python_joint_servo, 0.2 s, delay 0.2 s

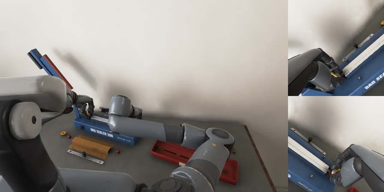R joints 63 48 -62 127 40 -104 96, 529 -56 99, 3 -2 -100, 96 -27 4, 8, tips 16 32 123, 24 57 125, 6 57 125, -13 41 61. L joints 39 62 -34 120 53 -72 35, 598 185 98, 5 2 -100, -94 35 -4, 9, tips 17 -34 123, 25 -59 125, 6 -59 124, -13 -41 60. Torso joints 531. Camera -93 -185 673, 83 9 -55, 10 -99 -2
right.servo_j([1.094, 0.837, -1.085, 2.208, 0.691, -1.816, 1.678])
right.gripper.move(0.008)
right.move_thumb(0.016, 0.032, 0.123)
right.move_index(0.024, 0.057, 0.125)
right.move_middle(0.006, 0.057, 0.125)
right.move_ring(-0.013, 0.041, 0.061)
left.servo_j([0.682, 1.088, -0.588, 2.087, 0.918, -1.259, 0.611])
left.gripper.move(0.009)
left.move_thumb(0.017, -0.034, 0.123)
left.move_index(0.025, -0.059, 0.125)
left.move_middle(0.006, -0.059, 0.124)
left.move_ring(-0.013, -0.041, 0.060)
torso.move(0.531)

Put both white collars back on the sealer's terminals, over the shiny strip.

right.servo_j([1.093, 0.837, -1.085, 2.207, 0.691, -1.815, 1.678])
right.gripper.move(0.013)
right.move_thumb(0.017, 0.029, 0.124)
right.move_index(0.024, 0.060, 0.125)
right.move_middle(0.006, 0.059, 0.125)
right.move_ring(-0.013, 0.041, 0.059)
left.servo_j([0.683, 1.088, -0.588, 2.086, 0.918, -1.259, 0.611])
left.gripper.move(0.014)
left.move_thumb(0.017, -0.031, 0.124)
left.move_index(0.025, -0.062, 0.125)
left.move_middle(0.006, -0.062, 0.124)
